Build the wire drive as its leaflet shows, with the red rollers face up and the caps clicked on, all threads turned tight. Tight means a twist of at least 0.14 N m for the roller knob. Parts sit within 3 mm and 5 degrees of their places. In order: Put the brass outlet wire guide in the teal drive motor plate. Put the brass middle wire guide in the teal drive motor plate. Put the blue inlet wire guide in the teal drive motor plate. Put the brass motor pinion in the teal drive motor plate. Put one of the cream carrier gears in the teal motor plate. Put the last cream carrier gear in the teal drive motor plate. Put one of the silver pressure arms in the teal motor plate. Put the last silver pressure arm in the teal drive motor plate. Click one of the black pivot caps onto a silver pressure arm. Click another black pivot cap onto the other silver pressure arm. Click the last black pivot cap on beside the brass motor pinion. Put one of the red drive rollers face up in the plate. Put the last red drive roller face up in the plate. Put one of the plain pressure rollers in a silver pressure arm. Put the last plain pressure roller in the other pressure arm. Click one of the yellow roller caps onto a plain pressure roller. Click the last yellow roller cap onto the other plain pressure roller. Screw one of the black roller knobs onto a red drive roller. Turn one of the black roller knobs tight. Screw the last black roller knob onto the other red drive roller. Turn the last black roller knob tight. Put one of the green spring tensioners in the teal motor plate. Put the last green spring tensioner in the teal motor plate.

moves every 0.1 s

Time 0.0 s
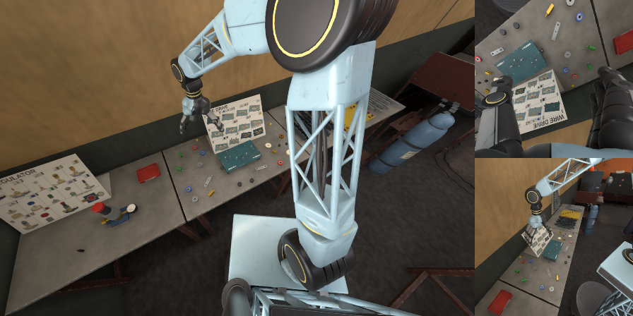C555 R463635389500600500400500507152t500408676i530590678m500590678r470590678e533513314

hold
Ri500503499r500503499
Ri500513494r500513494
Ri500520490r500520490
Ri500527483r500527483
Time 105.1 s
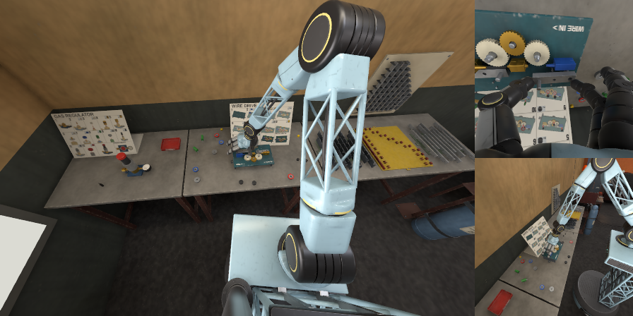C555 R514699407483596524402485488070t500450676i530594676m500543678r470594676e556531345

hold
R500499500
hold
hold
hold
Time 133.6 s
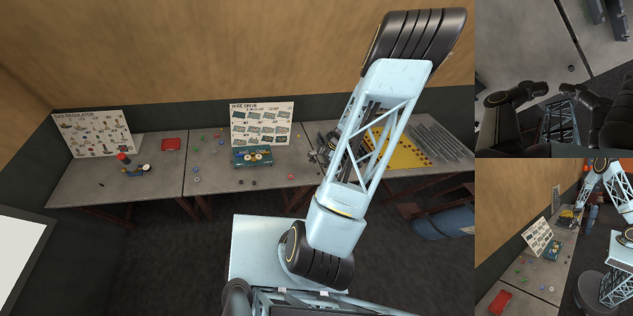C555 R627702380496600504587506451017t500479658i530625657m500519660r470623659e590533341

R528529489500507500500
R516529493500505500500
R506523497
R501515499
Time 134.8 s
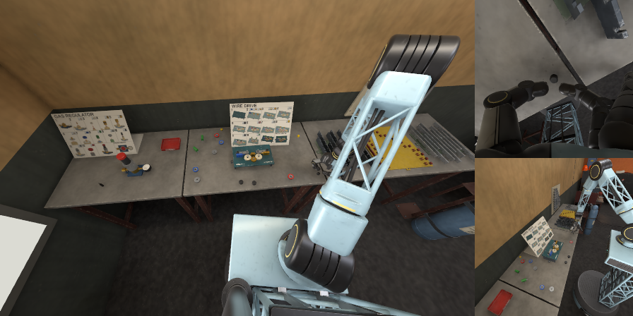C555 R637718376496600503582506444017t500479658i530625657m500519660r470623659e602543345

R499515500
R500513500
R500510500
R500507500
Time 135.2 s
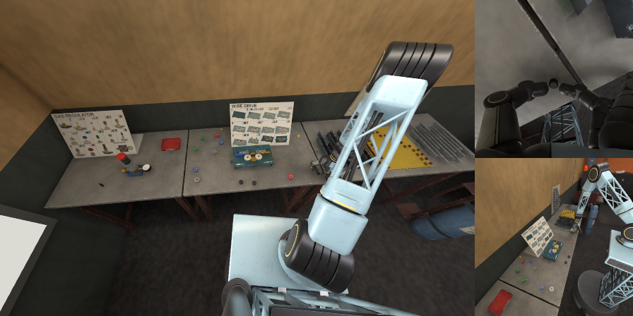C555 R637723376496600503582506444017t500479658i530625657m500519660r470623659e605547347

hold
hold
R500500500
hold
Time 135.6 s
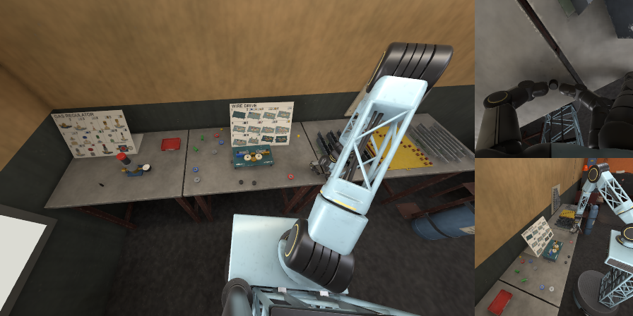C555 R637724376496600504582506444017t500479658i530625657m500519660r470623659e605547348

Rt500502500m500498500r500502498
Rt500505500m500494500
hold
Rt500504500m500494500
Rt500500499m500497498
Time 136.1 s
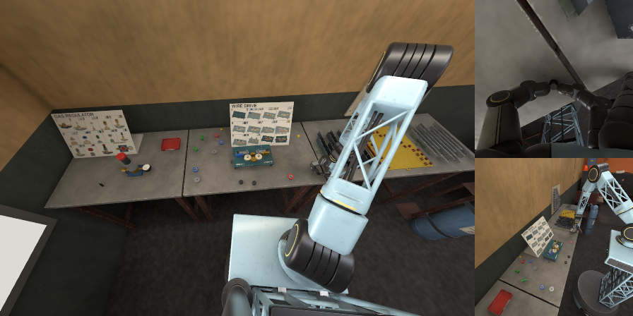C555 R637724376496600504582506444010t500482658i530625657m500515661r470622659e605547348

Rt500504496i500495505m500490494r500499500
Rt500508494i500493506m500485490r500496503
Rt500511494i500493506m500484490r500493506
R500498500i500492506m500483490r500494504
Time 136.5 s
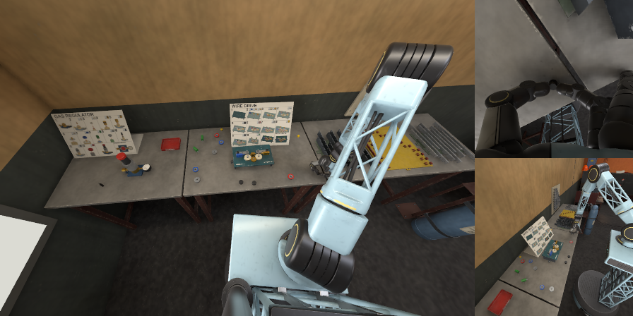C555 R637724376496600504582506444010t500481658i530619662m500514660r470615666e605548348

R500493500i500492506r500495503
R497486500500501500500i500492506r500496503
R483481503500503500500i500492505r500492505
R466479505500505500500t500512493i500492505r500493504
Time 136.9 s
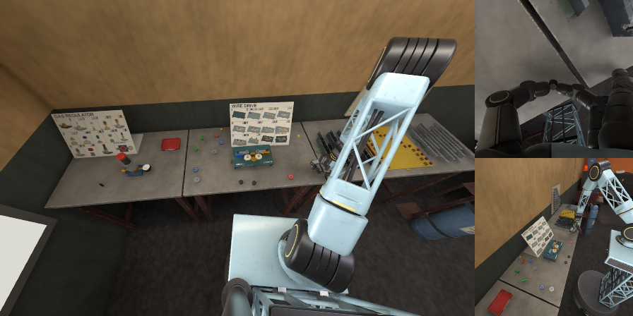C555 R634719376496600504581506442010t500481658i530610669m500514660r470609670e601544346

R450480508500508500500i500492505r500497502
R441482509499511500500i500492504r500497502
R439485510499514500500
R439487511500515500500i500496502r500499500e451486500
